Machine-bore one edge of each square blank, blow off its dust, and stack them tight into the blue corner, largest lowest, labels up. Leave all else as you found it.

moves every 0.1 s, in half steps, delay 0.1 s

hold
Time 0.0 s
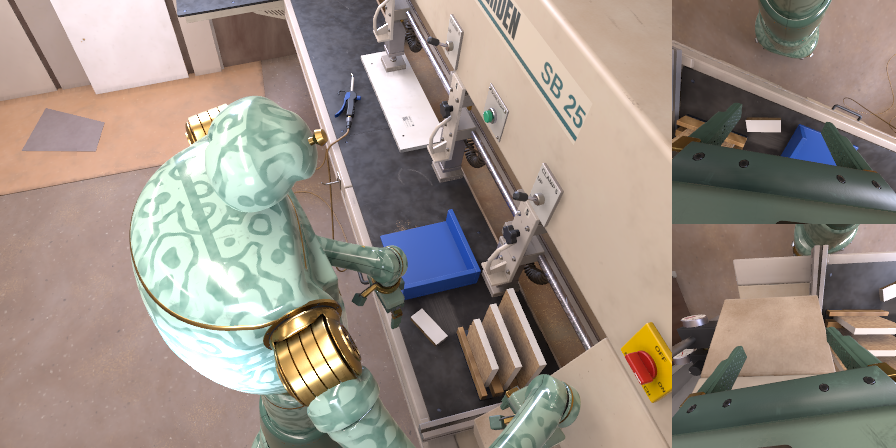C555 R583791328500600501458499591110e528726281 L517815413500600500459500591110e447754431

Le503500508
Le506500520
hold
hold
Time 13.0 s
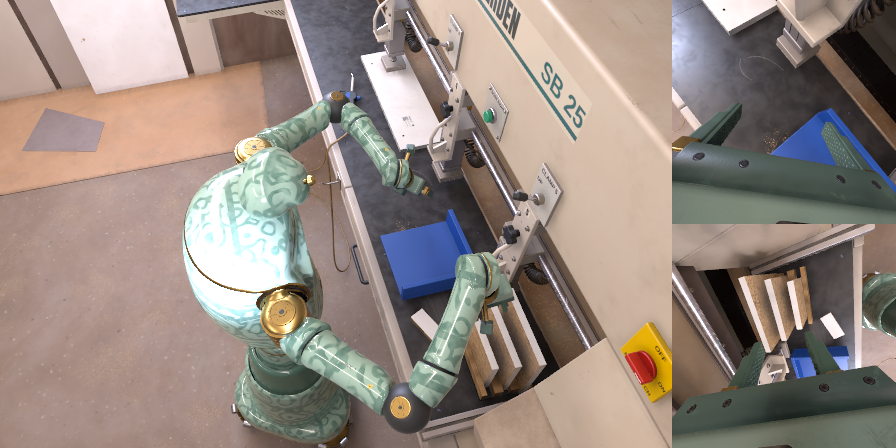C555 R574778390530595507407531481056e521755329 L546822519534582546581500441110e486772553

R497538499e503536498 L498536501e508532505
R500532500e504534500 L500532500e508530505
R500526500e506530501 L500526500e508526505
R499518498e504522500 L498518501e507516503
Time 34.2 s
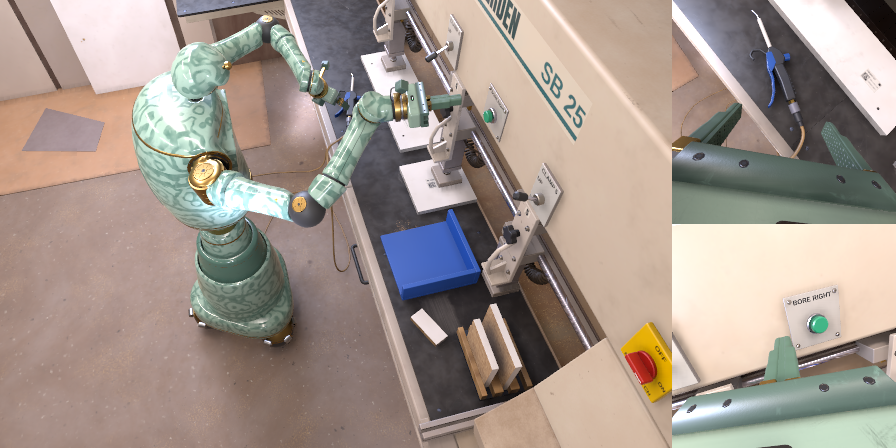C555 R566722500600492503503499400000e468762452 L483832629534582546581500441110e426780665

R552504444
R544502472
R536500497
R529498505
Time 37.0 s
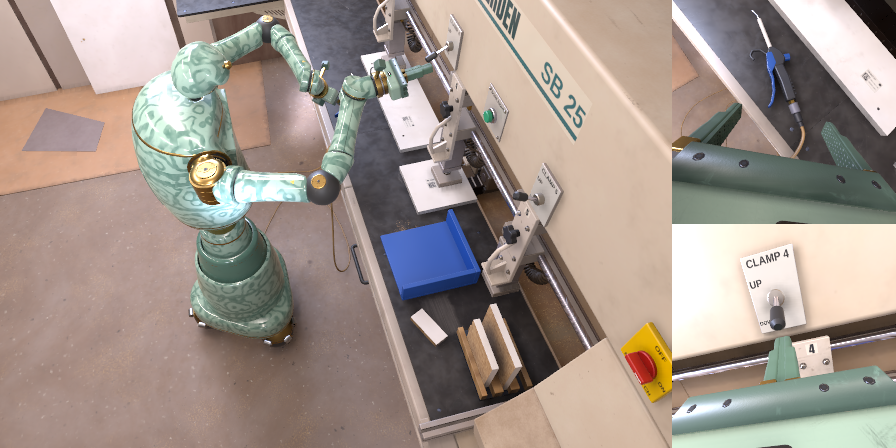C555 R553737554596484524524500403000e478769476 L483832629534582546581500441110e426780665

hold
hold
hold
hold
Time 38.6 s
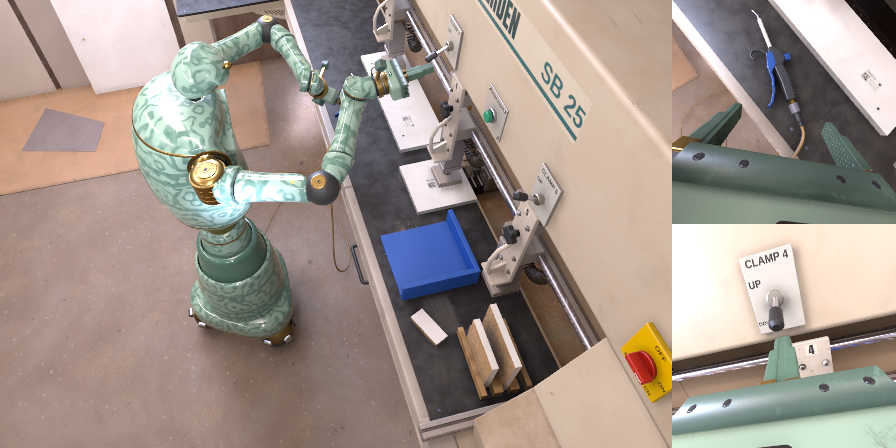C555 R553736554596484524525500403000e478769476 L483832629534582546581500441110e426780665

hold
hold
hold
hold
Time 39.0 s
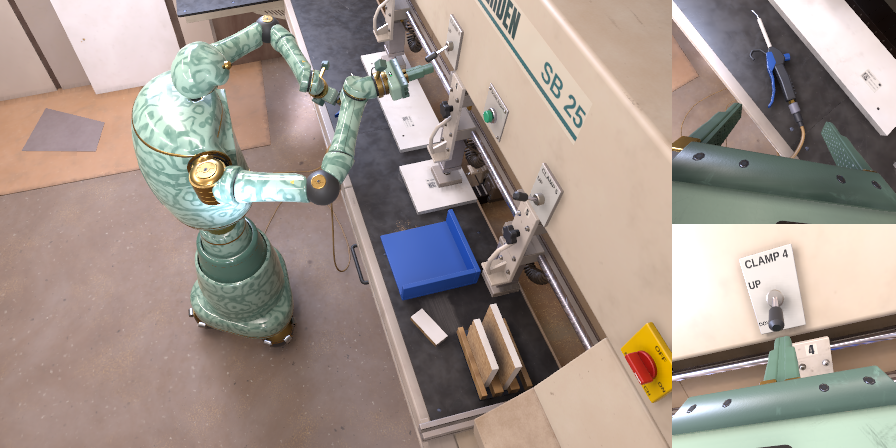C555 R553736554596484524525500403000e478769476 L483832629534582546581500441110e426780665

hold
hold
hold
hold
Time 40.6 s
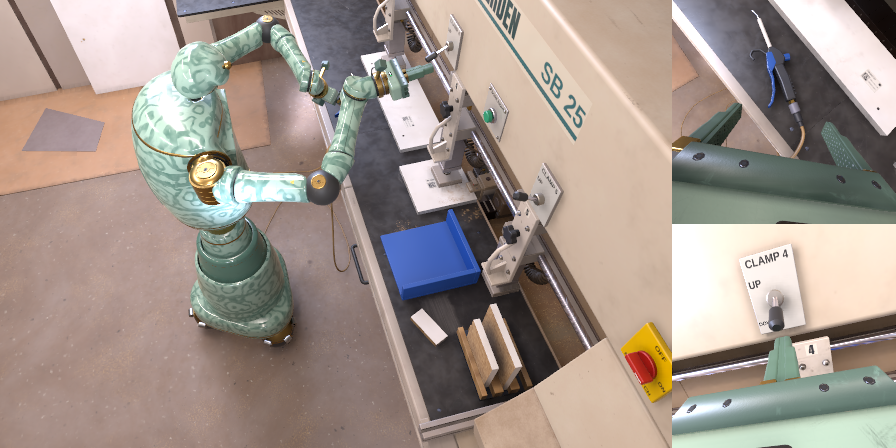C555 R553736554596484524525500403000e478769476 L483832629534582546581500441110e426780665

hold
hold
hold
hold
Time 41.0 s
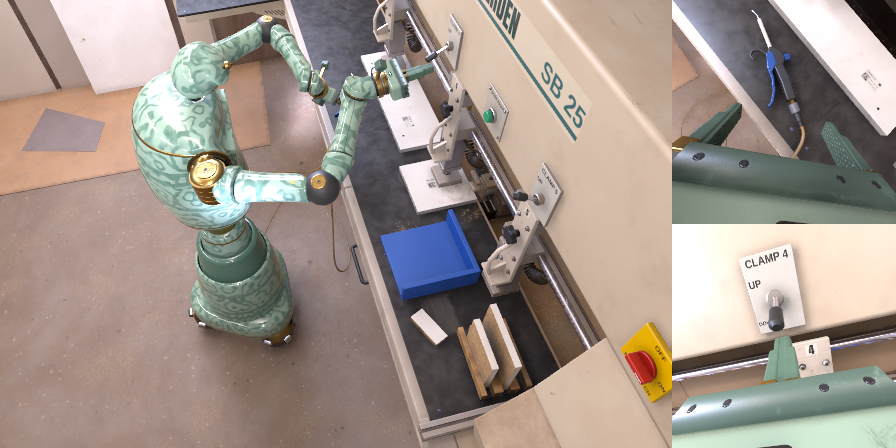C555 R553736554596484524525500403000e478769476 L483832629534582546581500441110e426780665

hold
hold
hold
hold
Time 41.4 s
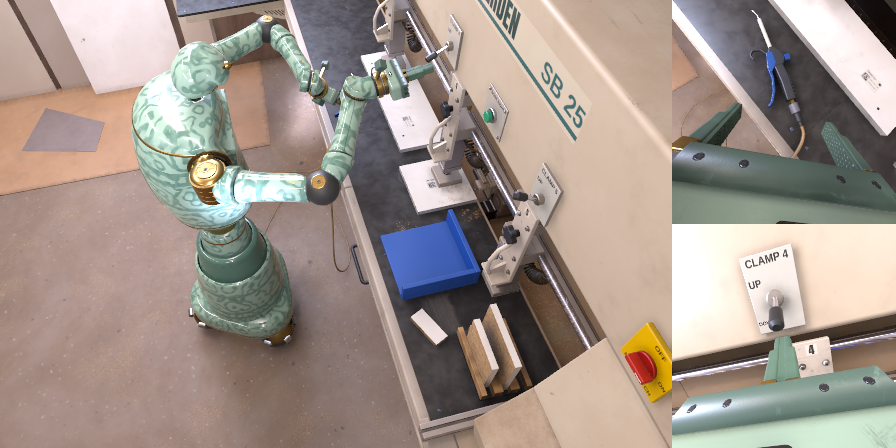C555 R553736554596484524525500403000e478769476 L483832629534582546581500441110e426780665

R494474499499500498500
R489450497
R487440499
R492436498
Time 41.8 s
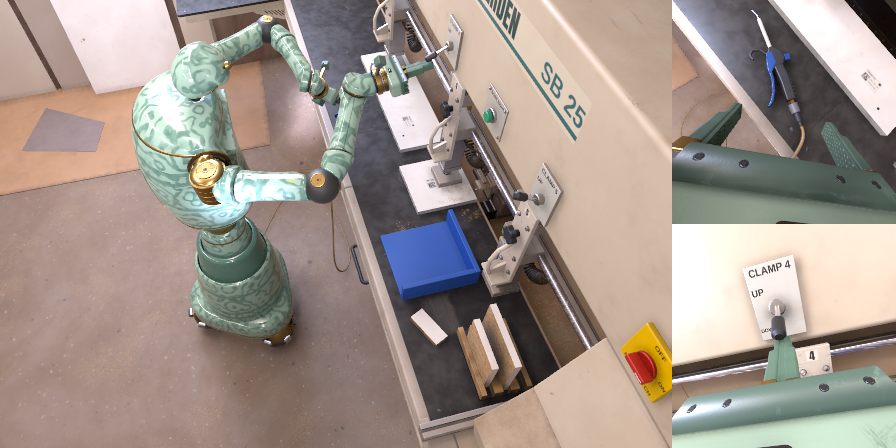C555 R552732554596484524525499403000e477766476 L483832629534582546581500441110e426780665

R501442502
R507450503
R508470502
R504490502
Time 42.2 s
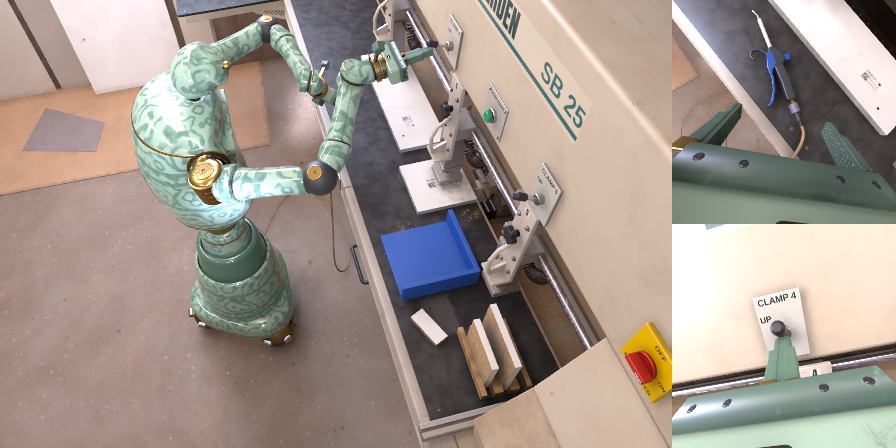C555 R551721554596484524524500403000e477760478 L483832629534582546581500441110e426780665

R502498499500500500510
R497496499500500500505
hold
hold
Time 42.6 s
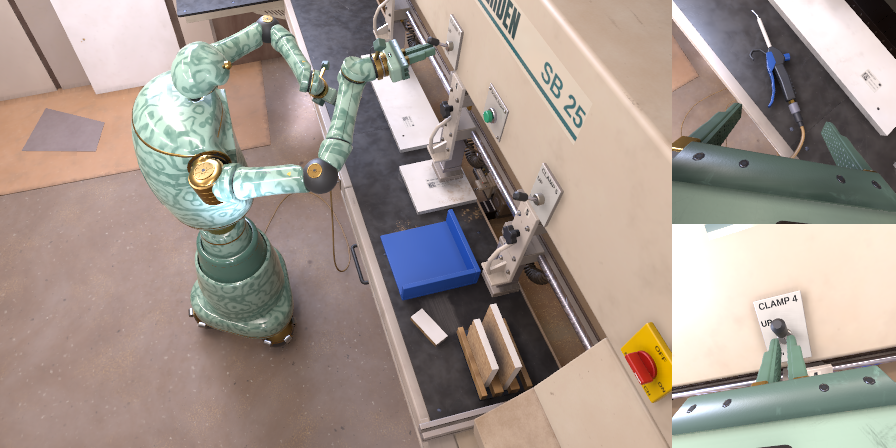C555 R552721554596484524525500403001e477760478 L483832629534582546581500441110e426780665

hold
R460518489 L518514517503484498493
R427544482501500502500 L536528534508466495478
R443578488510500515500 L542532540510460494500
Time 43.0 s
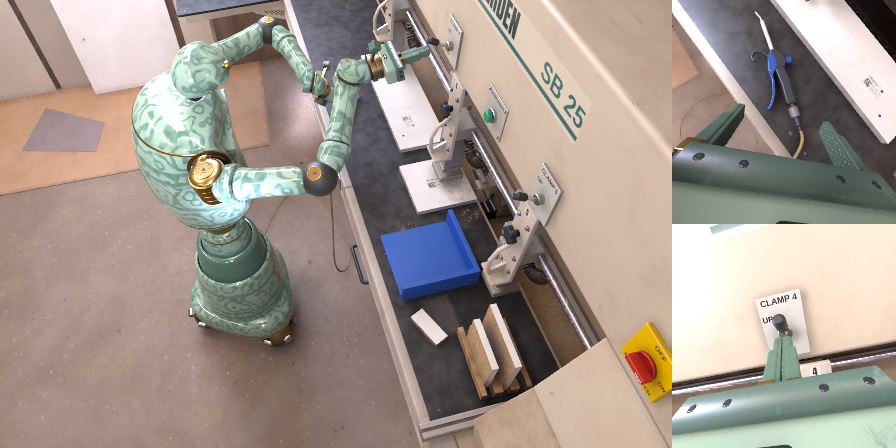C555 R546723553596484524525499403000e476761477 L485834632531581550585500447089e426781664

R480600503518502529500 L540528538510460494497
R505616516522502536500 L535524537513460494500
R512620519522502536500 L529518531513460494500
R516616514524504535500 L523508521514464496500
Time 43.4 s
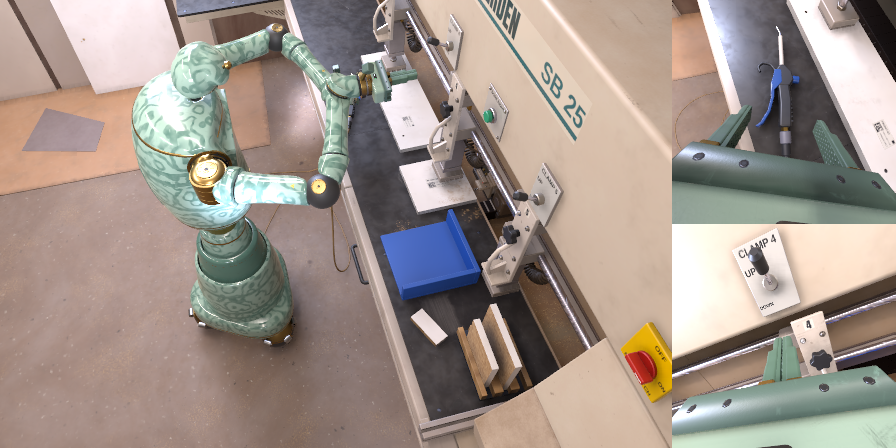C555 R543744554597500523522516404000e477771474 L493839639517576563597500474085e433783656

R515616512524506535500e503546517 L516504514512468497500
R513618513522508536500 L508500509509480499500
R513618513521508534500 L502500503
R513616513523510533500
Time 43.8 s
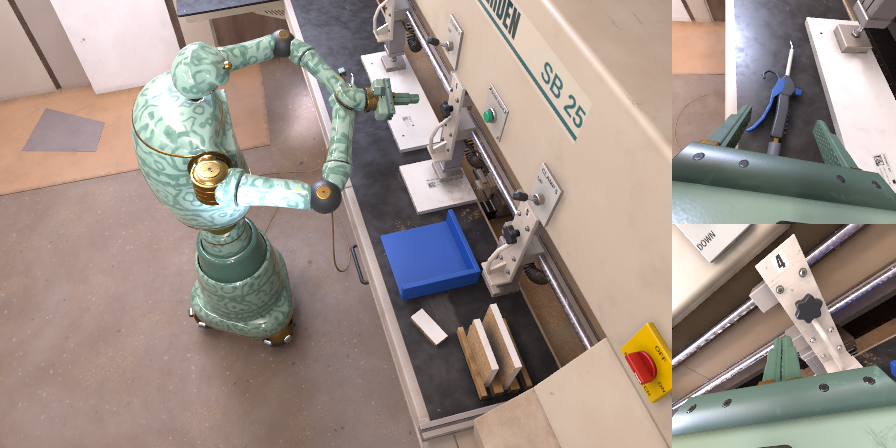C555 R547772557595523520510539408000e478784479 L496840642505570571600500493085e439783648

R513616509523512533500
R514614508523514533500
R516616507523514533500
R513614506522516531500
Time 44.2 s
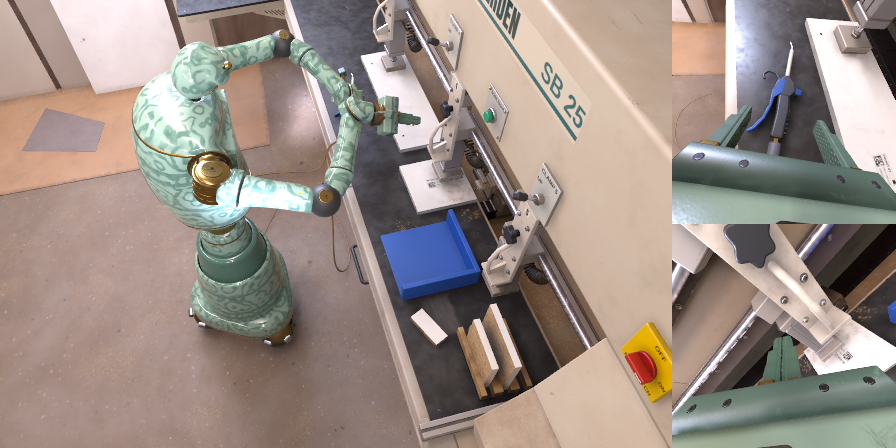C555 R549793558590540517492553415000e478791483 L496840642505570571600500493085e439783648

R514612503524518530500
R514614503524522530500
R516614499526524531500
R517612497528526530500e489528528
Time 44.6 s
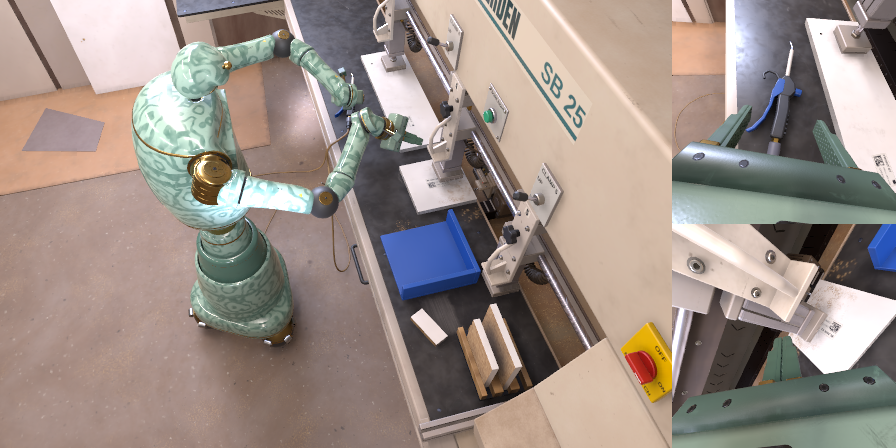C555 R553818559581557513468562428000e476800488 L496840642505570571600500493085e439783648

R517612494530528529500e490524530
R521610489532532529500
R526608486535534530500
R539590476540536527500
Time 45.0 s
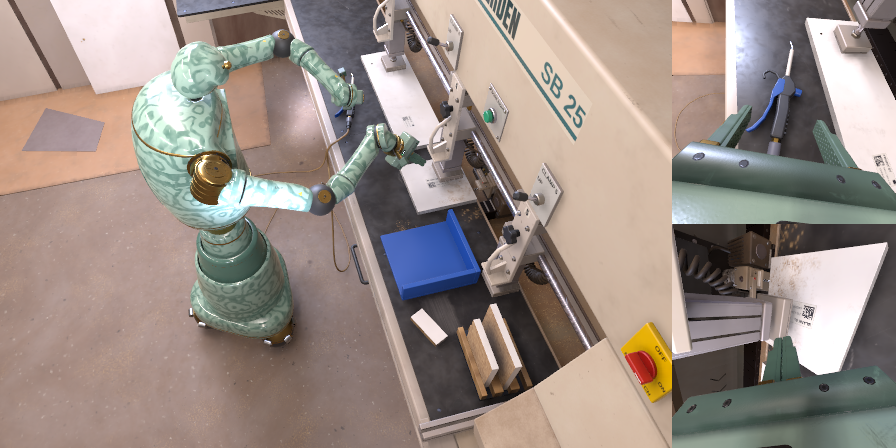C555 R558841558570571511441565453000e473806495 L496840642505571571600500493085e439783648

R546570469542532521500
R535538476529520513500
hold
R502494499502502499500
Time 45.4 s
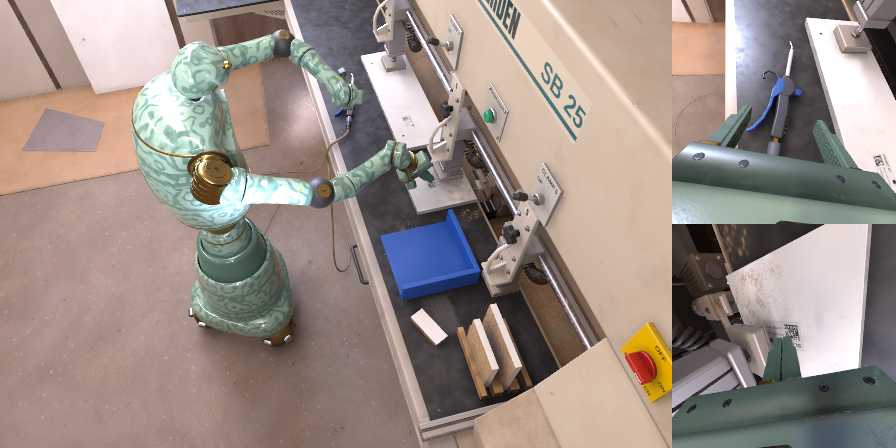C555 R565854553562577516425564481000e472806502 L496840642505570571600500493085e439783648

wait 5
L497498499
hold
hold
hold
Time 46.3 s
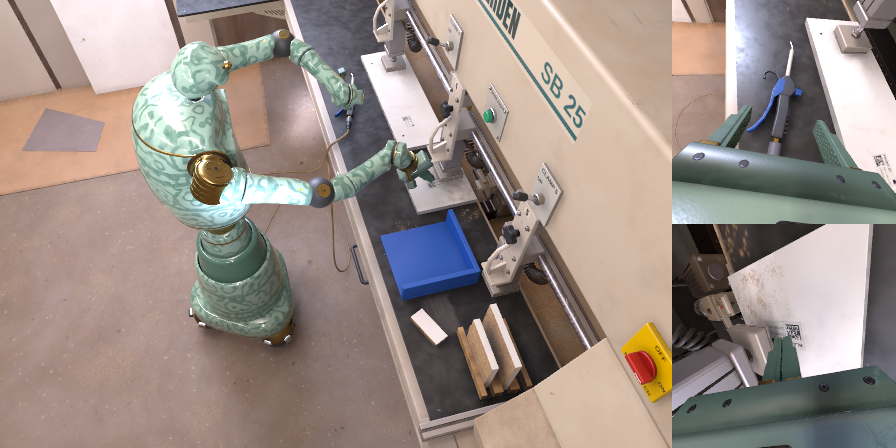C555 R565854553563576515426564481000e472806502 L496840642505570571600500493085e439783648

R503508501 L501532516
R507518503 L500564531500502500497
R508524505500498500500 L500576533
R505520504 L501566525499502498496
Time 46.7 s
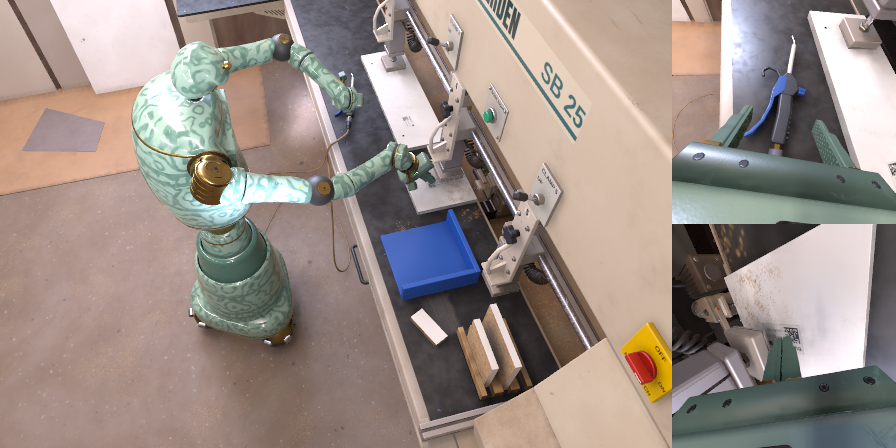C555 R567857553562577516426564481000e472806505 L497851647505571571600500492082e438790649

R485512495 L501554516499502498500
R460506489 L500546512
R434506482 L500528507
R418506478 L498510501500500500460
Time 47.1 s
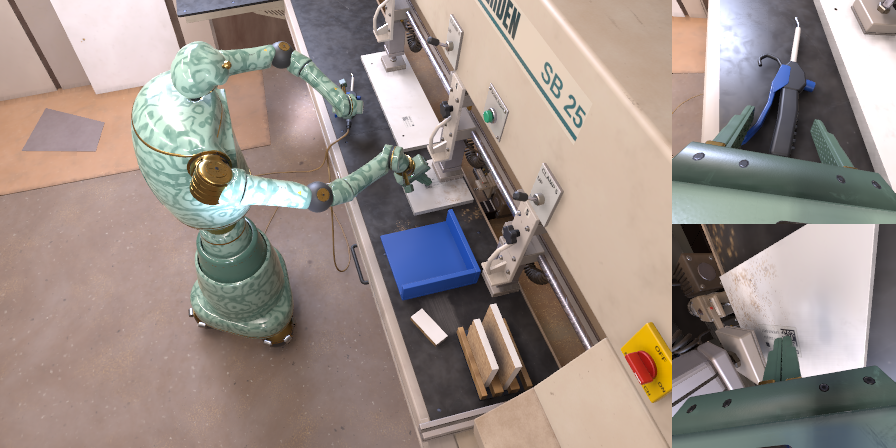C555 R562858552563576516426565481000e471809500 L497860650506571570600500492078e437795648

R410504476 L499500498500500500460
R407504476e473538423 L499500498500500500460
R408506477 L500500500500500500490
R408506477501500502500 L500500500500500500490
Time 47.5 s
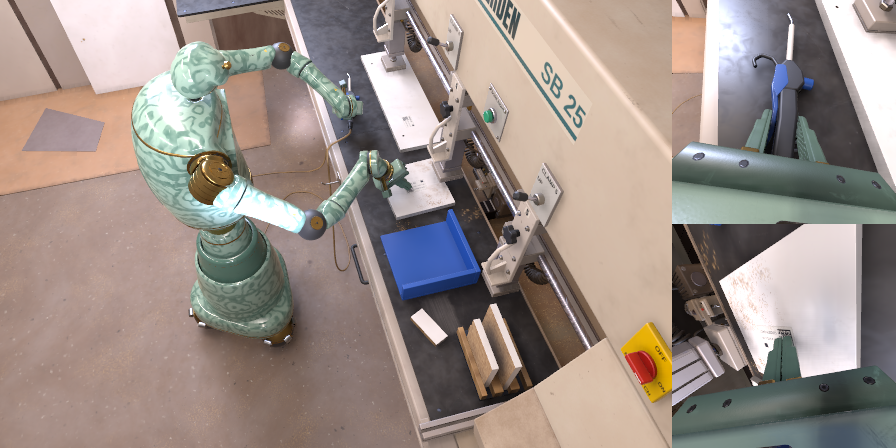C555 R541858547563576516426565481000e465821479 L497860650506571570600500492033e437796648

R408504477 L500500500500500500490
R407504476 L500500500500500500490
R410504476
R408504477 L498496501
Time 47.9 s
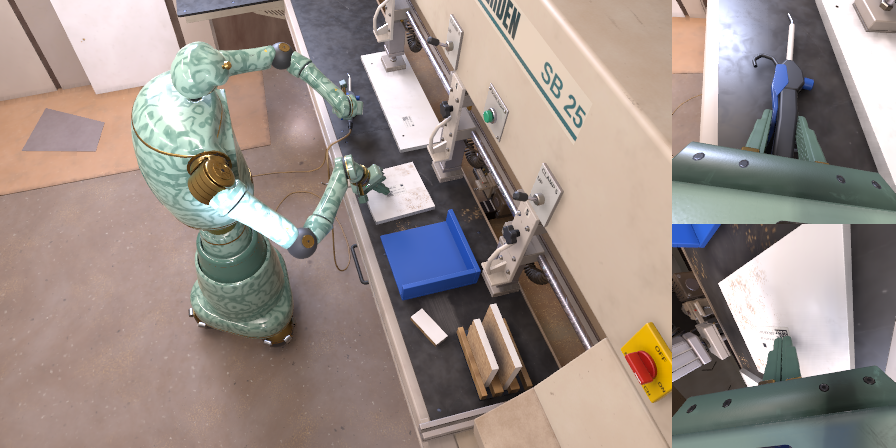C555 R524858543563576517426565482000e459825470 L497860650506571570600500492032e437796648

R408504477 L497470499
R411502478498500501508 L493442497500502500500
R440484483500500500500 L487434494496512505500
R468466490502500496530 L482444490491522513500
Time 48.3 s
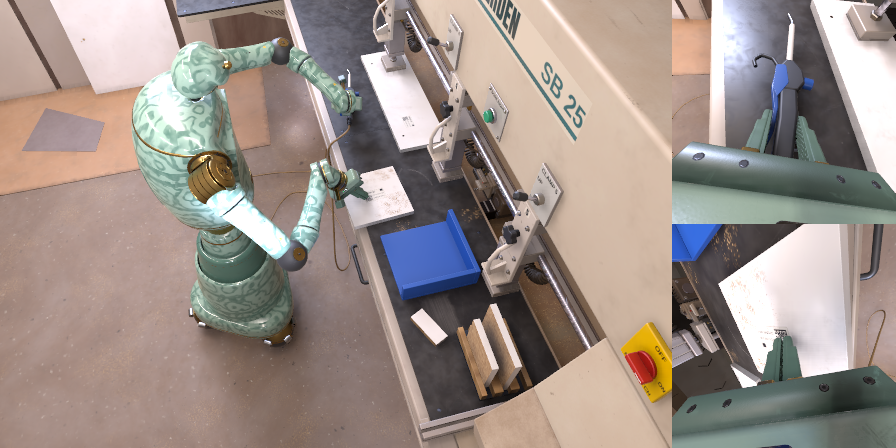C555 R505857538563576517426565482006e451830460 L495852649508572569599501488032e435791652

R483458492503500486500 L477458486488536522500
R479460489504500476526 L474468481484546527500
R474462485506500472500 L467470478484550527500
R472464485508500471526 L465470477483550525500
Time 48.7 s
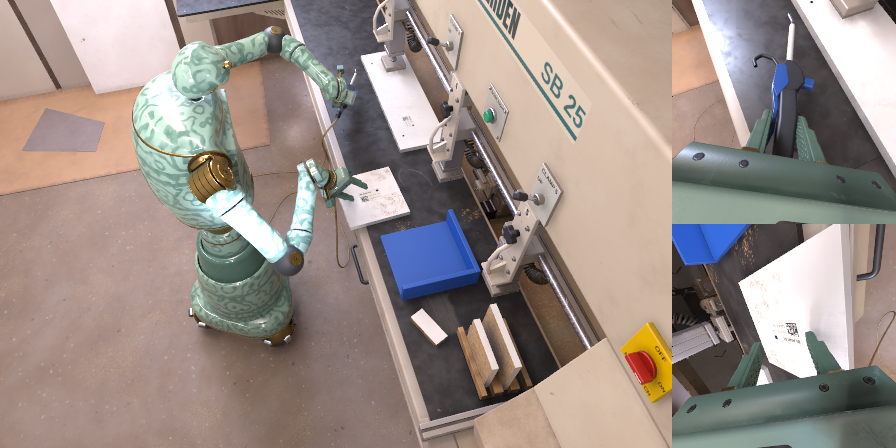C555 R501849536573566519436576484057e448830456 L490845645515580558589514457032e429786661

R473466486508500471500e478498469 L462470474484552524500
R475466487506500472500e481498474 L464472476485550521500
R485478491504500481500e488498484 L475480483491532513500
R493492497e494500494 L491492494496512505500
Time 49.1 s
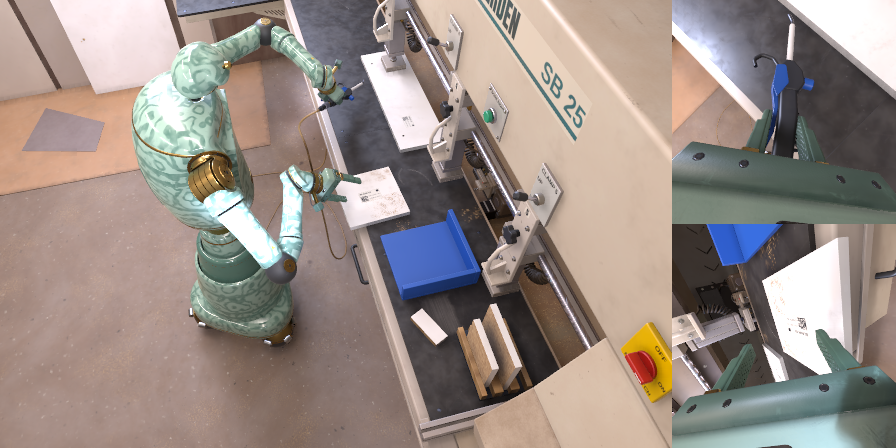C555 R497843533583551522450586488084e444829451 L483840641520588544569519431032e422784667

Re498500501 L499498498
hold
hold
hold
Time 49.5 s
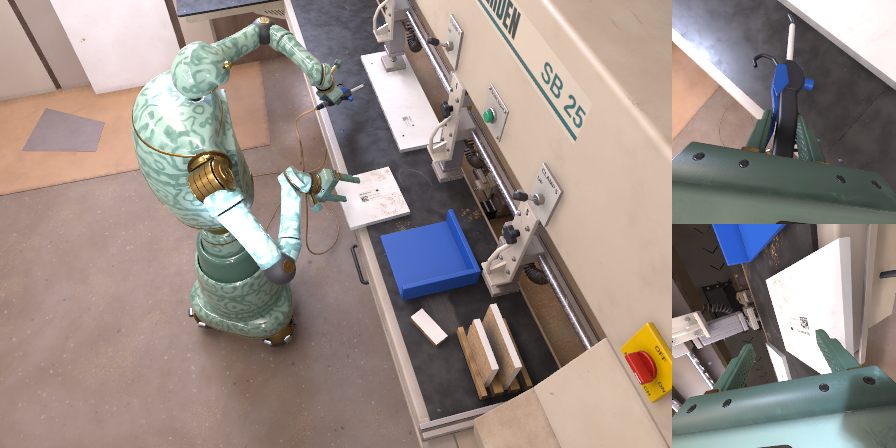C555 R497842533584550522451587488084e444829450 L483839641520588543568520429032e421784668

L500498500
R497500499
R497500499
hold
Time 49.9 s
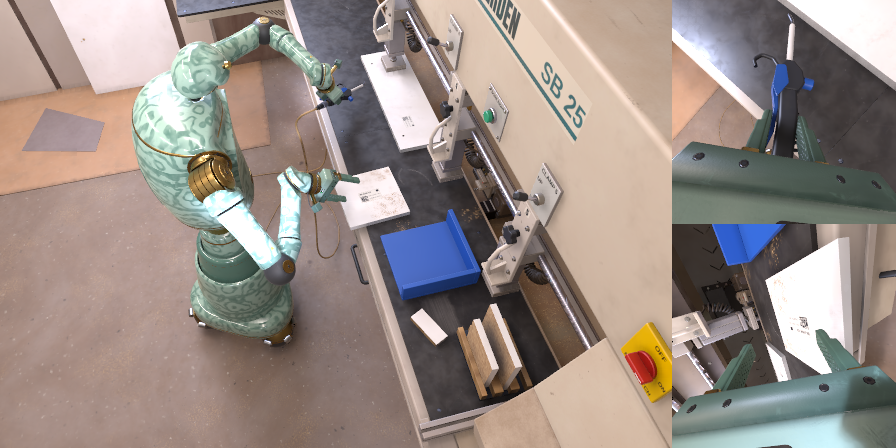C555 R496842533584550522451587488084e443829450 L483839641520588543568520429032e421784668

hold
hold
L483486487495522508500
L465474475490546514500
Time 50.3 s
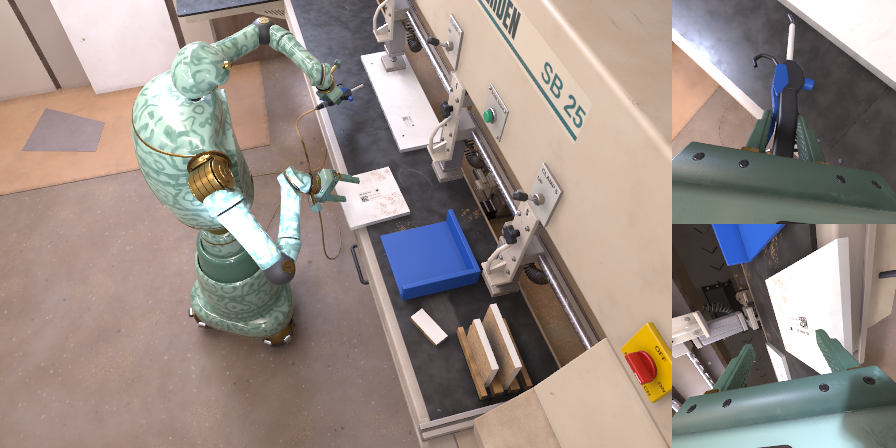C555 R496843533584550522451587488084e443829450 L482839640520589541563520425032e420784669

L457468468486556516500
L457470468488558515500
L458472470487558513500
L459476469487558513500
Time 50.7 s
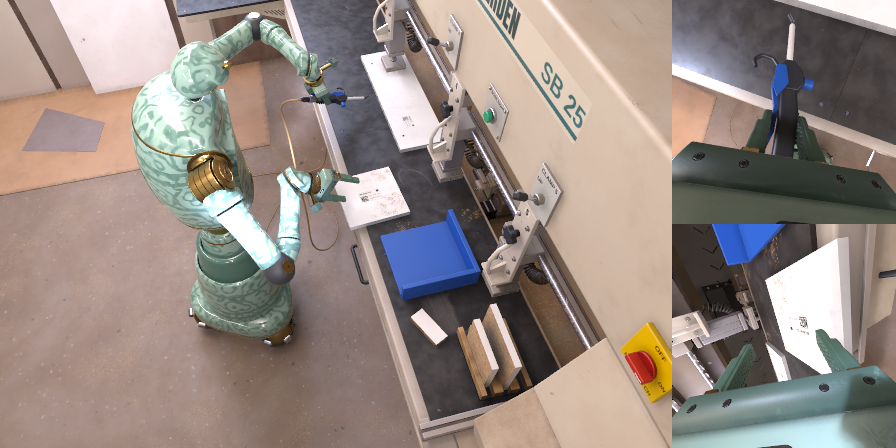C555 R496842533584550522451587488084e443829450 L473833633525594523525517405032e411783675

L459478469487558510500
L462478469487558510500
L463480471486556508500
L465482470485556507500
